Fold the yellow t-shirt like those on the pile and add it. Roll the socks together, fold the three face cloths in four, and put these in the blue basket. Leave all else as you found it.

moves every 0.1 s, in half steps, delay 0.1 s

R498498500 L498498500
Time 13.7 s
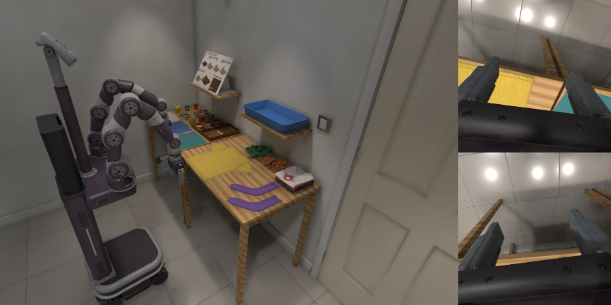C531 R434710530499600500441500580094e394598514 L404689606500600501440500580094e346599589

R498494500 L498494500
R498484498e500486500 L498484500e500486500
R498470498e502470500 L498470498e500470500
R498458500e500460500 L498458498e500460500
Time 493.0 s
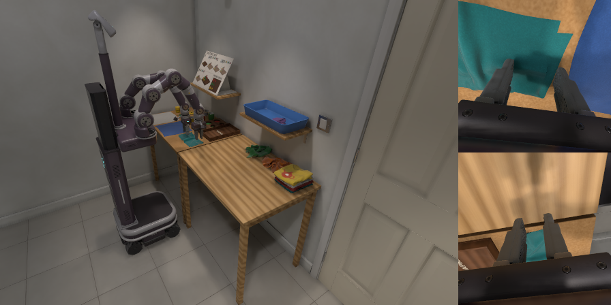C531 R451713656495599509415500447027e419598633 L419735726501600498454502589057e383618713

L498518500
L498508498
hold
hold
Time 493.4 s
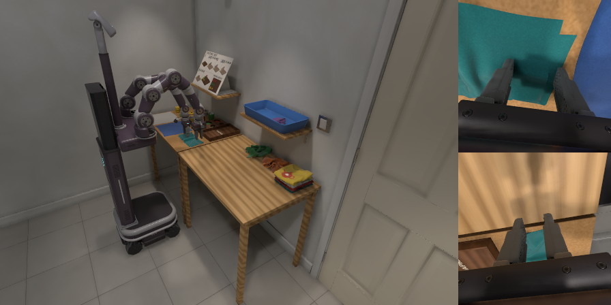C531 R451713656495599509415500447027e419598633 L419738726501600498456503590057e385622713

L498498500
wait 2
L498500500
L498502500
L498504500
L500506498
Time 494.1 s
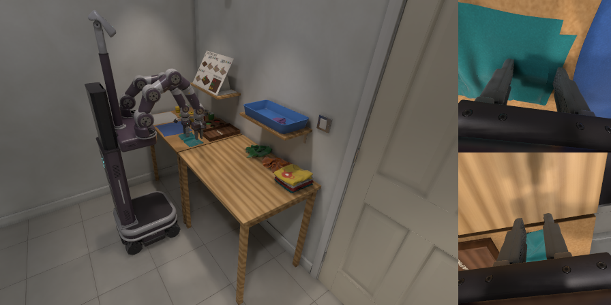C531 R451713656495599509415500447027e419598633 L419739726501600498456503590057e385622713

L500506498
hold
hold
hold
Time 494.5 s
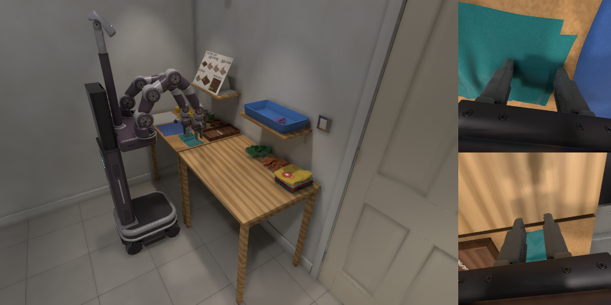C531 R451713656495599509415500447027e419598633 L419739726501600498456502590057e385622713

hold
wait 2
L498504500500500500500
hold
hold
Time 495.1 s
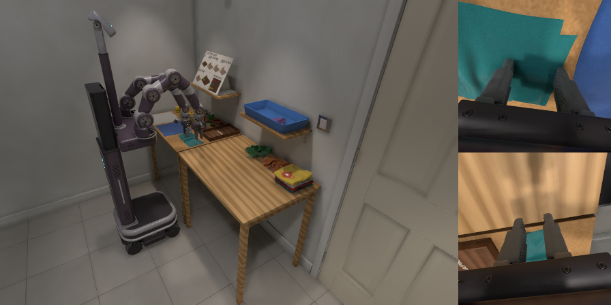C531 R451713656495599509415500447027e419598633 L419739726501600499456501590057e385622713

L498504498
L500506498
L500504498498500500497
L500504496
hold
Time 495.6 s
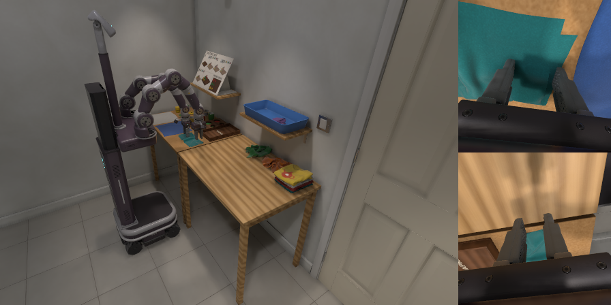C531 R451713656495599509415500447027e419598633 L419739726500600499455501590054e386622713

L500506496
L500506496498502498496
L500504496
L499504494
hold
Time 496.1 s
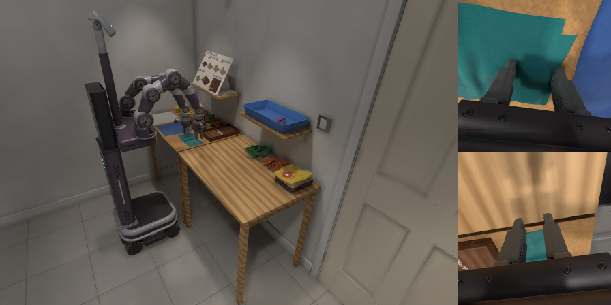C531 R451713656495599509415500447027e419598633 L419739726501600499456501590051e385622713

L500506496498500500495
L499506494
L499504494
hold
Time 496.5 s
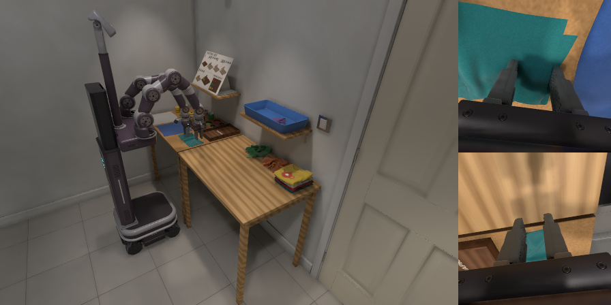C531 R451713656495599509415500447027e419598633 L419739725500600499456501590046e386622713

L500506496498500498496
hold
L499504494
hold
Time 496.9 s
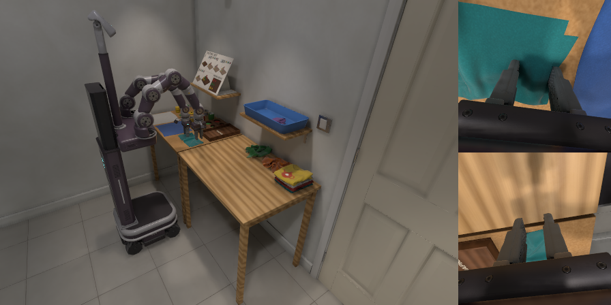C531 R451713656495599509415500447027e419598633 L420739725501600499456501590043e386622713

L499506494498500500496
hold
L499504494
hold
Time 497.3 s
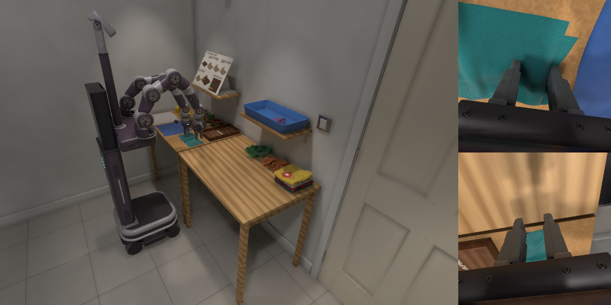C531 R451713656495599509415500447027e419598633 L420739725501600499456501590039e386622712

L499506494498500500496
hold
hold
L500504496
L499504494498502498496
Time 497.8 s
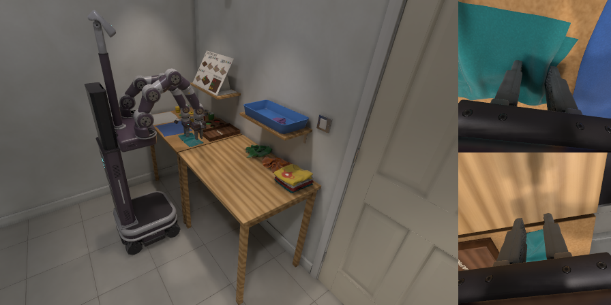C531 R451713656495599509415500447027e419598633 L420739725500600499455501590036e386622712

hold
L499506494498500500500
hold
L499506494498500500495
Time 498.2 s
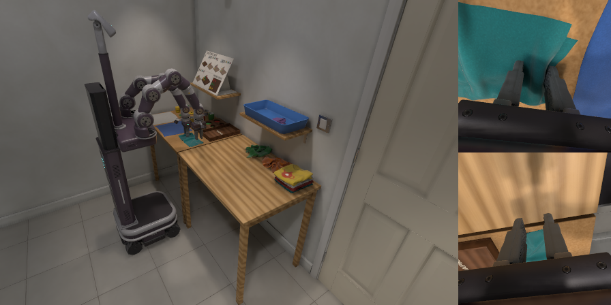C531 R451713656495599509415500447027e419598633 L420739725501600499456501590032e386622712

L499504494
hold
hold
L500506496498500500496
L499506494
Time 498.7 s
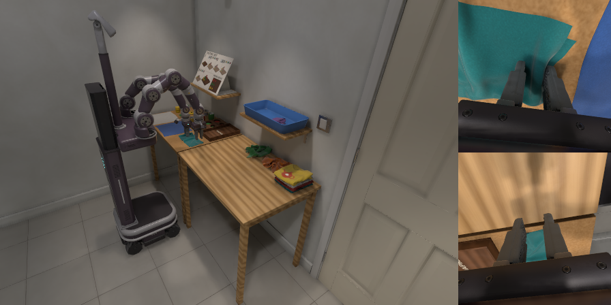C531 R451713656495599509415500447027e419598633 L420739724500600499456501590028e386622712

hold
hold
L499504494500500498496
hold
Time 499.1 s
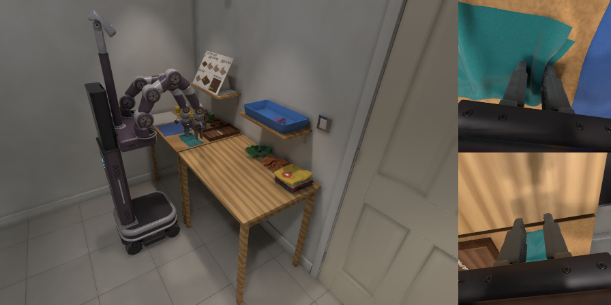C531 R451713656495599509415500447027e419598633 L420739724500600499456501590024e386622712

L498506496498500500500
L498506496
L498506496498500500496
L499504494
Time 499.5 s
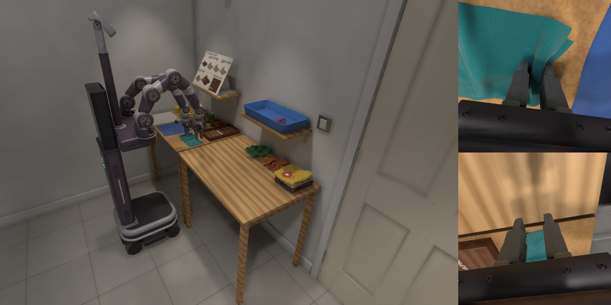C531 R451713656495599509415500447027e419598633 L420739724501600499456501590020e386622712

hold
L498506496
L498506496500500500496
hold
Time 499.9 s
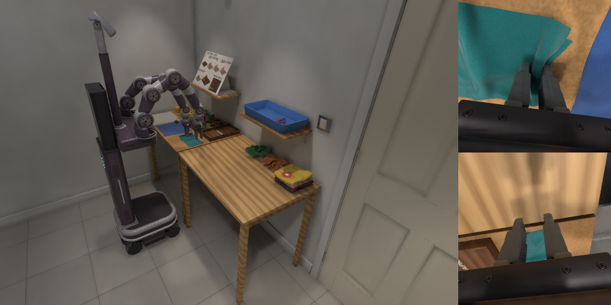C531 R451713656495599509415500447027e419598633 L421739724501600499456501590017e386622711

hold
hold
L499504494498500500496
hold
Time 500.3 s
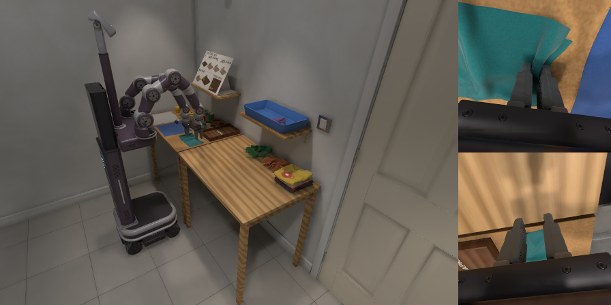C531 R451713656495599509415500447027e419598633 L421739723501600499456501590010e386622711

L499506494498500500495
hold
L498506496
hold
hold
hold
L498504496
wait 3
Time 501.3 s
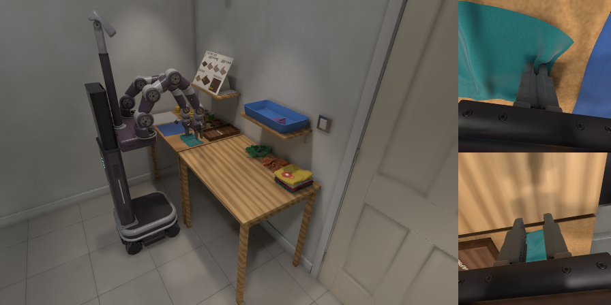C531 R451713656495599509415500447027e419598633 L421739723501600499456501590004e386622711

L500492496500500500500
L499482492
L505466487
L510452479502498500500
L515452468502496502500
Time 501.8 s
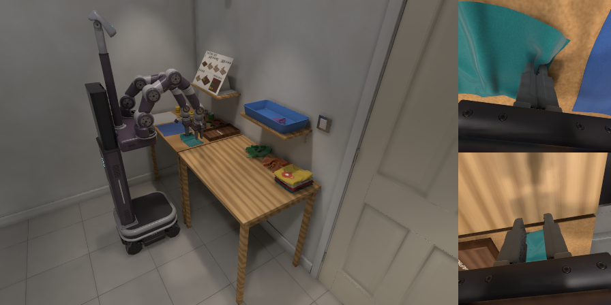C531 R451713656495599509415500447027e419598633 L422735721501600499456501590004e385619710

L522458462500496502500
L528468457500496500500
L528476455500496500500
L522484464498496500500
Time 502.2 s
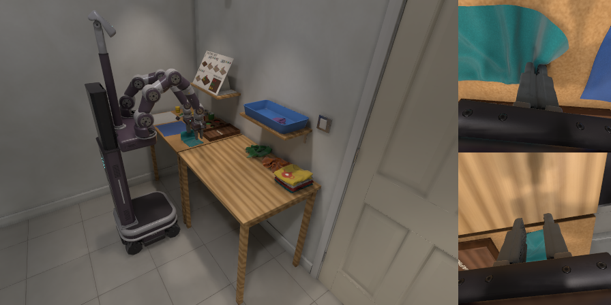C531 R451713656495599509415500447027e419598633 L426726713500600500453500588004e385614703

L514492475
L505498487
hold
hold
